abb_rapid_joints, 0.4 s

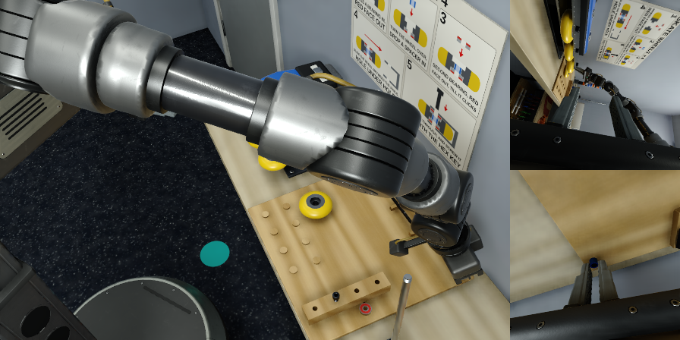R joints 44 74 -102 66 -19 -6 136, 350 -744 770, 24 -25 -94, 73 68 0, 11. L joints 17 21 -50 83 -34 25 105, 409 -39 882, 13 -99 0, 0 0 100, 46. Torso joints 841. Camera -185 -747 1605, 52 43 -74, 51 -85 -13
T_ROB_R: MoveAbsJ [44.5,74.2,-102.3,66.3,-18.9,-5.6,135.9], vmax, fine, tool0;
T_ROB_R: g_MoveTo 11.2;
T_ROB_L: MoveAbsJ [16.5,21.4,-49.9,83.2,-34.1,24.8,105.0], vmax, fine, tool0;
T_ROB_L: g_MoveTo 45.8;
Set_torso [840.7];

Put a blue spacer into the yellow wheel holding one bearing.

T_ROB_R: MoveAbsJ [46.7,76.8,-101.3,71.9,-22.2,-8.8,135.4], vmax, fine, tool0;
T_ROB_R: g_MoveTo 0.4;
T_ROB_L: MoveAbsJ [16.5,21.5,-49.9,83.3,-34.1,24.8,105.1], vmax, fine, tool0;
